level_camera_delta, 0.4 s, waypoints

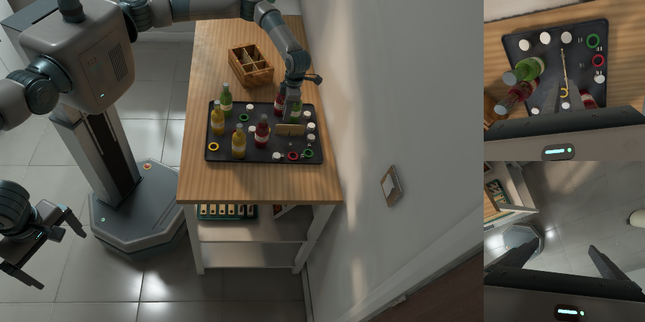R -403 790 287, 0 100 0, -45 0 -90, 128. L 213 962 941, -1 100 0, 0 0 -100, 20. Base. Camera 1941, 3 80 59, 100 -4 0

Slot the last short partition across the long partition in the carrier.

R500500500500500500500 L501554495500501499500 B500500500
